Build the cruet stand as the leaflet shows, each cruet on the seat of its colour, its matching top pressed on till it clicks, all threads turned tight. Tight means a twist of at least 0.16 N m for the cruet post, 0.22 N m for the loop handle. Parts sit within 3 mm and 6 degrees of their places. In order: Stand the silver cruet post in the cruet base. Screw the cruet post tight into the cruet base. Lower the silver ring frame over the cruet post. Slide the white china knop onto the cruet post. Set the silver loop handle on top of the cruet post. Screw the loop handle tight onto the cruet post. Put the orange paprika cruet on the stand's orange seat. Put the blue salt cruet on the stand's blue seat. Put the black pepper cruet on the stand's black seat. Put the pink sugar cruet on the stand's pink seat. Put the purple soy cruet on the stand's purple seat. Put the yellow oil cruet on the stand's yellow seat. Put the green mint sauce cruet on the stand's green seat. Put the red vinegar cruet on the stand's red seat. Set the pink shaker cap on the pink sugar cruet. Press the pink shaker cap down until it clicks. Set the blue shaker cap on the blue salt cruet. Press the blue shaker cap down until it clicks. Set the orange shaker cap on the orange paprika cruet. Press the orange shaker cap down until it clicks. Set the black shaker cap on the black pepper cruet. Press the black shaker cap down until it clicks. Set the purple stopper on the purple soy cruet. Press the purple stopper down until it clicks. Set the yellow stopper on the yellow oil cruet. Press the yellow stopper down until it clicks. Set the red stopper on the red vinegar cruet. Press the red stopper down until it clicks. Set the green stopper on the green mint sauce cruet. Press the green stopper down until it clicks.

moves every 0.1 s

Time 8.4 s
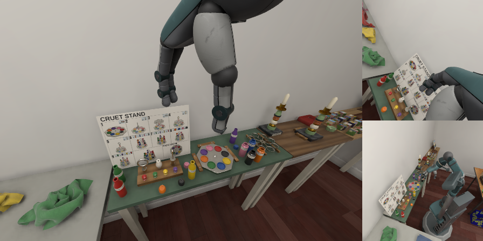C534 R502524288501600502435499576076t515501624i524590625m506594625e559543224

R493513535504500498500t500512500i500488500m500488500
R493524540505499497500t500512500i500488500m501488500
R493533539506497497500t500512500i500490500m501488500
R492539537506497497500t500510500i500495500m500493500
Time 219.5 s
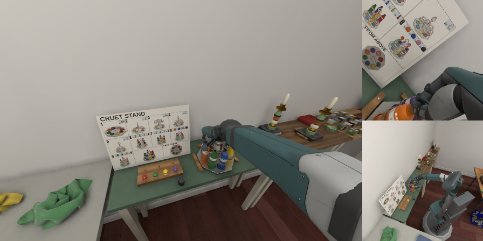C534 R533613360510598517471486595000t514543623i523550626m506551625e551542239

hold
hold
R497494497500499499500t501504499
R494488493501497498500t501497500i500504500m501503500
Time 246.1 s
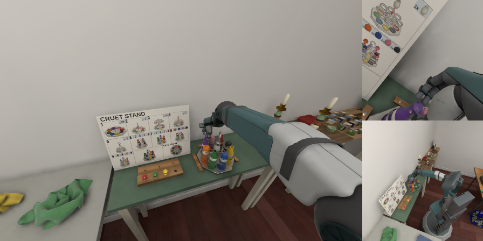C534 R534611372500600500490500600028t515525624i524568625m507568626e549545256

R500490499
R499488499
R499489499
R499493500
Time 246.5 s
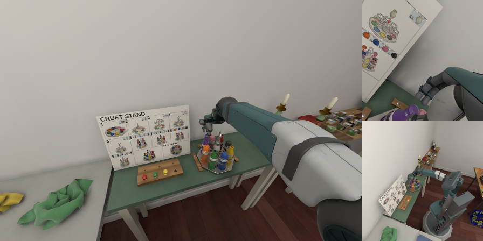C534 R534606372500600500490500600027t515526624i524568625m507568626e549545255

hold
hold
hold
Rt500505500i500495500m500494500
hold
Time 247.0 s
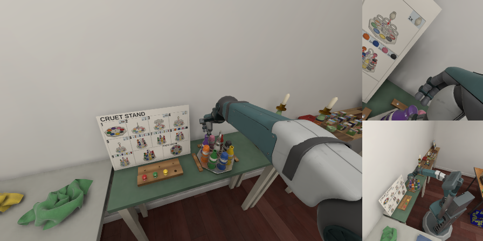C534 R534606372500600500490500600023t515528624i524566625m507565626e549545255

Ri500495500m500494500
Rt500504500i500495500m500494500
Rt500504500i500495500m500494500
Rt500504500i500494500m500494500
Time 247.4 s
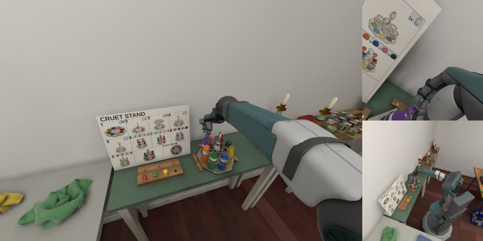C534 R534606372500600500490500600011t516533624i524560626m507558626e549545255

Rt500504500i499494500m500494499
Rt500504500i499494500m500494500
Rt500504500i500494500m500495500
Rt499505500i500495500
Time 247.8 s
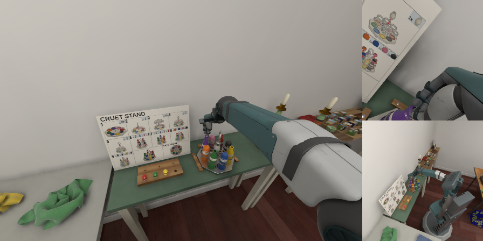C534 R534606372500600500490500600000t516537624i524553626m507551626e549545255

R500501500t499505500
R500503500t500505500
R500506500t500503499i499498499m500498499
R500508500t501505498i499497498m499497498
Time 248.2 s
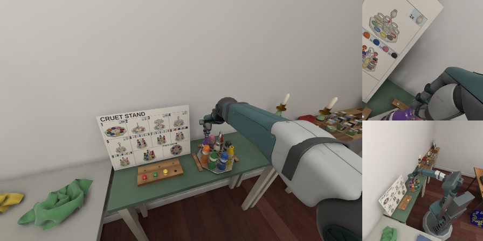C534 R534607372500600500490500600000t515540625i523550626m507549625e549545256

R500512500t500503499i500498499m500499499
R500516500t501507498i500497499m500498500
R500520499i499495499m500496500
R500524500
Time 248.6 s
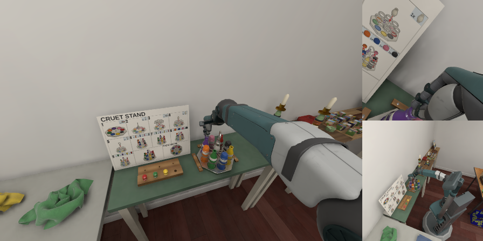C534 R534608373500600502490498599000t515540624i524549625m507549624e549545257

R499526500
hold
hold
R500517500
R500508500
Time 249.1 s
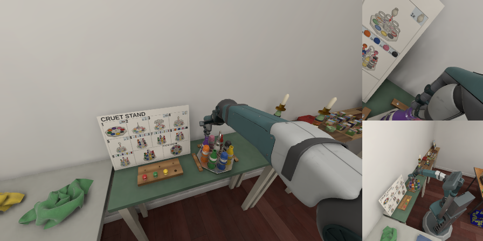C534 R534607373500600502490498600000t515540625i524548625m506548624e549545257

R499500500
R498492500
R498492500t500505499i500500499m500501500
R499495500i500501500
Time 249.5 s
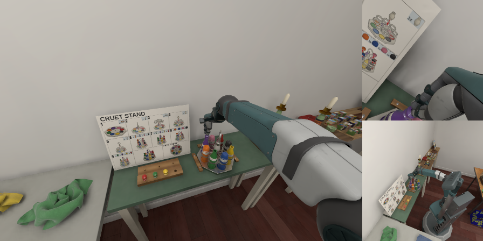C534 R534605372500600500490500600000t515540625i523548625m507548625e549545256

Rt500504499
hold
Ri500501500
Rt501505498
hold
Rt501503499
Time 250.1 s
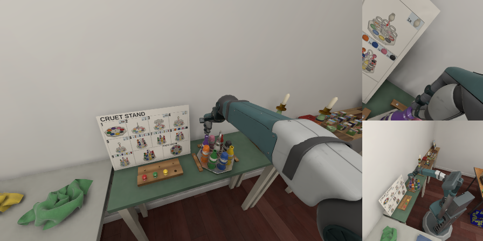C534 R534605372500600500490500600000t515540624i523548625m507549625e549545256

Rt501504499
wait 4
Ri501502500
Rt500504498
Rt500504499
hold
hold
Rt500503499
Rm499500500
hold
hold
Rt501504498
Ri501503501
R498496498500499500500t501502499i501507502m501502500
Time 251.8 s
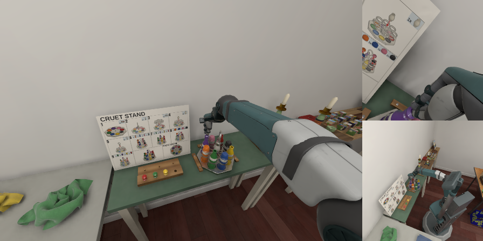C534 R534605372500600500490500600000t515540624i523548625m506549625e549545256

R495490496t500494500i502511501m501510500
R489487492500497500500t500486501i502517501m501517501
R481489487500496500500t500484500i501517499m500517500
R472495481500494500500t500489500i499513499m500511500
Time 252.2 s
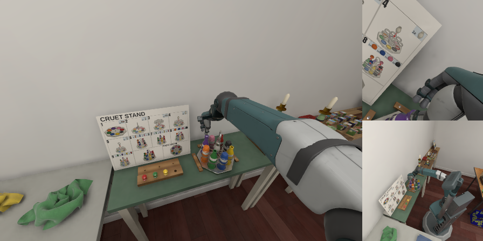C534 R529600368500600500486500599019t515529624i525563626m507564625e549544253

R465502476500492500500
R460509475500491500500i499502500
R459514475500490500500
R459517475500490500500
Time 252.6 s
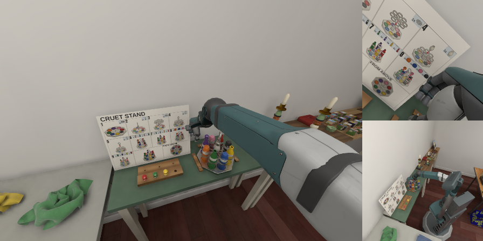C534 R514603358500600501473500596030t515524624i524569625m507569625e548543246

R460519475499490500500
R460521475499491500500
R460523475500491501500
R461524475500491501500
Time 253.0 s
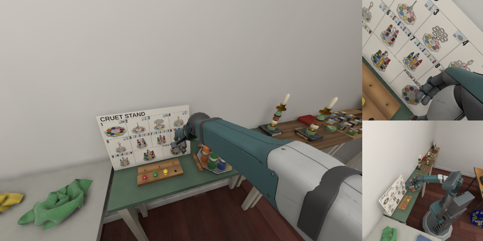C534 R498612348500600500460500592030t515524624i524569625m507569625e547543243

R463526476500490500500
R466527478500491500500
R471527480500493500500
R479525484500495501500
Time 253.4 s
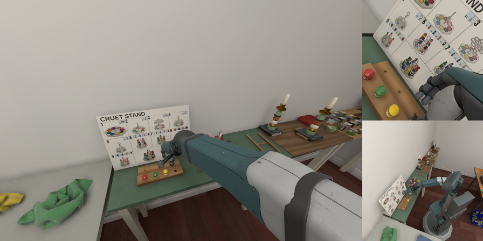C534 R484624339500600500448500586030t515524624i524569625m507569625e545543244

R488521490500497500500
R494514495
hold
hold
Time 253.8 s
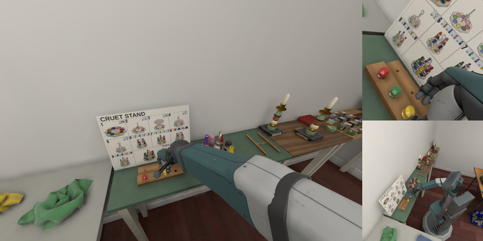C534 R481630337500600500446500584030t515524624i524569625m507569625e543543246

hold
R500501500
R500508500
R500515500
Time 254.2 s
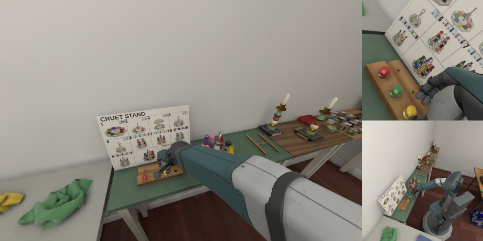C534 R481631337500600500446500584030t515524624i524569625m507569625e543544246

R500518500
R500516500
R501509500
R501503500
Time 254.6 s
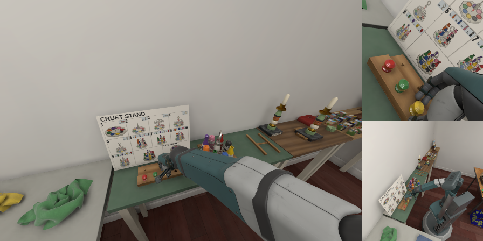C534 R481638337500600500446500584030t515524624i524569625m507569625e542544248

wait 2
Rt500505500i500495500m500495500
hold
Ri500495500m500495500
Rt500504500i500495500m500495500
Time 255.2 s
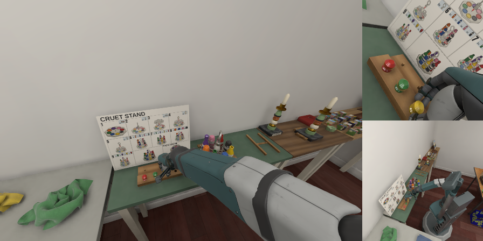C534 R481638337500600500446500584021t515528624i524564625m507564625e542544248

Rt500503500i500495500m500495500
Rt500503500i500494500m500495500
Ri499498499m500499499
Rt501509497i499496498m500497498
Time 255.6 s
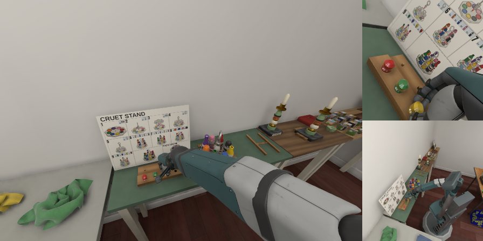C534 R481638337500600500446500584017t515529625i524561626m507561626e542544248

Rt502515495i498494497m499494497
Rt502516495i499492498m499493497
R500495500i499491497m499492497
R500486500
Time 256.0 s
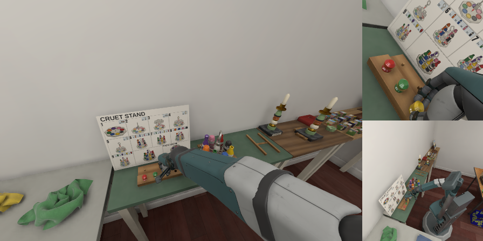C534 R481637337500600500446500584014t515532624i524561625m506561625e542544248

R503478500500501500500m500493497
R510473500500502500500t501515495
R521471500500504500500
R533469499500507500500
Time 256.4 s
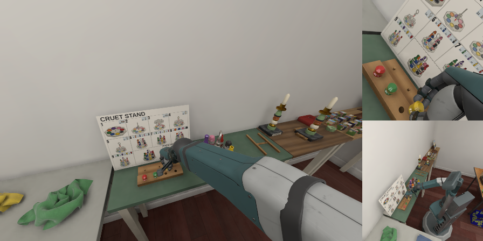C534 R485626337500600500449500586014t515531624i524561625m506560625e546543243

R542470500500509500500
R547472501500510500500
R550475502500511499500
R552476503500512499500
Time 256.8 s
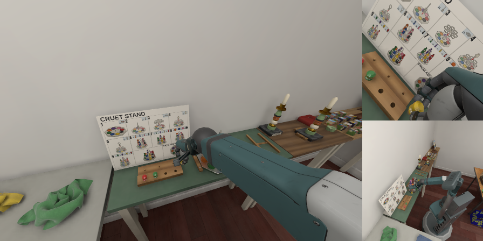C534 R504614337499600501462499592014t515531624i524561625m506560625e552542232

R553477505500513499500
R553478507500513499500
R554480510500513499500
R555482512500514499500
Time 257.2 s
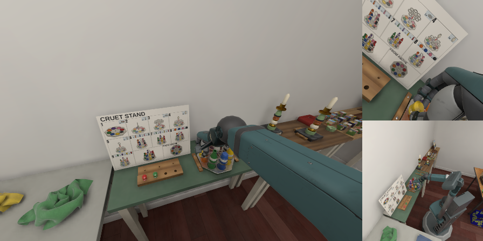C534 R525605339499600501480499598014t515531624i524561625m506560625e553543225

R555484514499514499500
R554486517499514499500
R554490521500513499500
R553496524501512499500
